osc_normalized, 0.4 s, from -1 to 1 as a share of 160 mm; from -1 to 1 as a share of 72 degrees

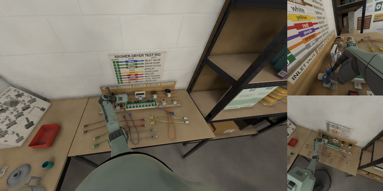R 814 -37 900, 68 -19 -71, -27 -96 0, 2, tips 20 41 148, 21 71 149, 8 54 76, -13 52 68. Base. Head -17 46. Camera 107 -24 1617, 67 -20 -72, -29 -96 0

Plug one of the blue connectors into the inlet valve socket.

[-0.001, -0.001, -0.044, 0.000, 0.000, 0.000, 1.00, 0.001, 0.018, -0.001, 0.005, -0.012, -0.001, 0.000, 0.000, 0.000, 0.000, 0.000, 0.000, 0.000, 0.000, 0.000, 0.000, 0.000]
